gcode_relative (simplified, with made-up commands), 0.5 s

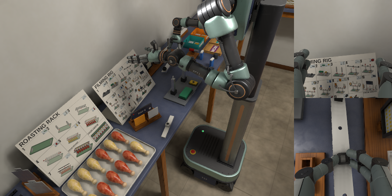R 486 -254 79, 0 42 -91, 100 1 0, 14, tips 0 -15 143, 12 14 145, -12 18 146. L 453 237 383, 98 -7 -18, -10 -99 -11, 126, tips 0 75 145, 12 -74 147, -12 -74 147. Base. Camera -144 1027 1000, 43 -58 -69, -86 -51 -11

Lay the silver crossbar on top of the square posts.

T1 G91 G1 X-8.3 Y48.4 Z98.0 A0.0 B0.6 C-0.4 S0.0
T1 M100 (thumb) 0.0 8.1 -6.1
T1 M100 (index) 0.0 -5.8 -3.5
T1 M100 (middle) 0.0 -7.3 -5.0
